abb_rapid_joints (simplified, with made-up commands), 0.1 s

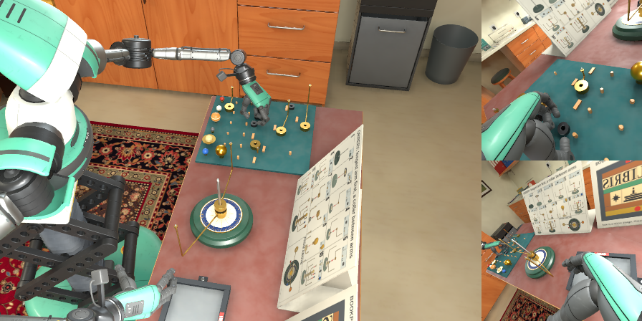R joints 107 133 -107 127 -45 59 -172, 296 -336 923, -9 88 -48, 96 -5 -27, 96, tips 15 -12 123, 21 106 124, 4 106 125, -13 107 122, -28 104 102. L joints 56 49 -43 71 92 -66 -38, 592 287 771, -14 -15 -98, -71 70 -1, 22, tips 17 -21 106, 17 -73 107, 6 -44 74, -10 -40 66, -22 -39 60. Torso joints 189. Base. Camera 493 -870 1869, 3 67 -74, 100 -7 -2
T_ROB_R: MoveAbsJ [107.1,133.5,-106.7,127.5,-45.0,58.8,-172.4], v10, fine, tool0;
T_ROB_R: g_MoveTo 96.0;
T_ROB_R: Set_thumb [15.0,-12.1,123.1];
T_ROB_R: Set_index [21.1,105.7,124.2];
T_ROB_R: Set_middle [4.0,106.3,125.3];
T_ROB_R: Set_ring [-12.5,106.7,121.6];
T_ROB_R: Set_little [-28.1,104.4,102.2];
T_ROB_L: MoveAbsJ [56.1,49.1,-42.8,70.6,92.3,-65.6,-38.0], v10, fine, tool0;
T_ROB_L: g_MoveTo 21.7;
T_ROB_L: Set_thumb [16.6,-21.4,106.1];
T_ROB_L: Set_index [16.9,-72.6,107.3];
T_ROB_L: Set_middle [5.7,-43.6,74.2];
T_ROB_L: Set_ring [-10.3,-40.3,66.3];
T_ROB_L: Set_little [-21.6,-39.0,59.9];
Set_torso [189.3];
Set_base [0.0,0.0,0.0];

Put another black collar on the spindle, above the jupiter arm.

T_ROB_R: MoveAbsJ [107.1,133.6,-106.7,127.5,-45.0,58.8,-172.4], v10, fine, tool0;
T_ROB_R: Set_thumb [14.9,-12.0,123.1];
T_ROB_R: Set_index [21.1,105.6,124.3];
T_ROB_R: Set_ring [-12.6,106.7,121.6];
T_ROB_L: MoveAbsJ [56.4,48.0,-44.7,68.0,93.1,-63.8,-40.0], v150, fine, tool0;
T_ROB_L: g_MoveTo 17.6;
T_ROB_L: Set_thumb [16.6,-23.9,105.5];
T_ROB_L: Set_index [16.9,-70.1,106.8];
T_ROB_L: Set_middle [6.4,-43.1,74.5];
T_ROB_L: Set_ring [-10.4,-40.3,65.7];
T_ROB_L: Set_little [-20.6,-39.1,59.4];
Set_base [0.0,0.1,0.0];
